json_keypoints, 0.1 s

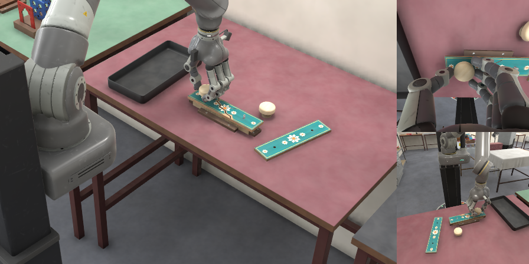R 638 87 870, -1 -1 -100, 2 -100 1, 43, tips 0 -32 176, 30 26 177, 0 35 179, -30 26 177. Base. Camera -556 -960 1988, 58 52 -63, 69 -73 3
{"arm": {"points": [638.8, 87.7, 989.8, 637.5, 118.5, 869.6, 638.8, 55.4, 870.0], "thumb": [0.0, -31.6, 176.1], "index": [30.3, 26.1, 177.3], "middle": [0.0, 34.8, 178.6], "ring": [-30.3, 26.0, 177.0]}, "base": [0.0, 0.0, 0.000]}

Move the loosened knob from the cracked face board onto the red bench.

{"arm": {"points": [637.7, 87.5, 990.1, 626.1, 108.5, 870.1, 649.8, 66.6, 870.1], "thumb": [0.0, -27.2, 174.9], "index": [30.3, 26.5, 177.4], "middle": [0.0, 26.4, 177.2], "ring": [-30.3, 26.4, 177.0]}}
